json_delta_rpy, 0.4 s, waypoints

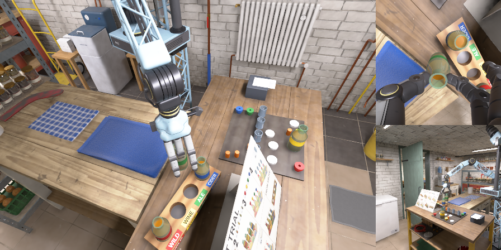R 473 666 194, -1 -1 -100, 50 86 -1, 27, tips 0 -26 175, 30 94 176, 0 24 177, -30 95 176. Base. Camera 742 1009 776, -47 -48 -74, -65 76 -8

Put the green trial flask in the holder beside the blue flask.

{"arm": {"position": {"x": 49.8, "y": 89.4, "z": -7.1}, "rotation": {"roll": 0.2, "pitch": -0.4, "yaw": 0.4}, "grip": 0.08, "thumb": {"thumb_x": 0.0, "thumb_y": 16.9, "thumb_z": -5.8}, "index": {"index_x": 0.0, "index_y": 0.9, "index_z": 0.2}, "middle": {"middle_x": 0.0, "middle_y": -26.5, "middle_z": -10.6}, "ring": {"ring_x": 0.0, "ring_y": 0.1, "ring_z": -0.1}}}
